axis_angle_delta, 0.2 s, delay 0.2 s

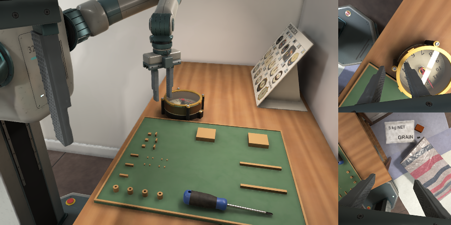R 428 -487 347, 0 0 -100, -58 -81 0, 92. L 408 224 79, 0 0 -100, 71 70 0, 45. Base. Camera 626 -665 508, -19 86 -48, 98 21 0

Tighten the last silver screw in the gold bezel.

left position: 0.0 0.0 1.7; gripper: 4.5
base: 0.0 0.0 0.0
